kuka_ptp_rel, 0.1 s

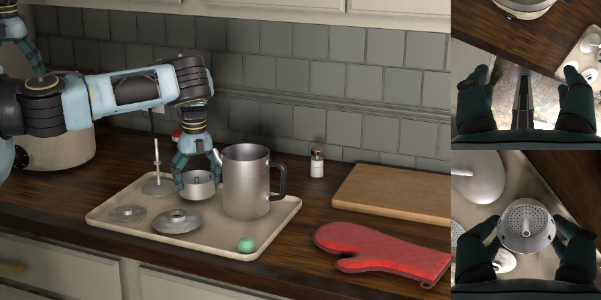R joints 99 66 -124 78 -80 66 -102, 487 -464 50, 0 0 -100, 36 -93 0, 78, tips 19 -46 131, 19 48 131, -19 47 131, -19 -46 131. L joints 114 0 -95 55 -68 100 -34, 515 -24 335, 0 0 -100, 0 -100 0, 112, tips 19 66 131, 19 -66 131, -19 -66 131, -19 66 131. Torso joints 813. Camera -1110 -629 773, 93 5 -37, 4 -100 -3

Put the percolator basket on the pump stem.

R: PTP_REL {A1 2.24, A2 0.79, A3 0.90, A4 1.84, A5 -0.60, A6 2.76, A7 0.25}
R: GRIP(62.8)
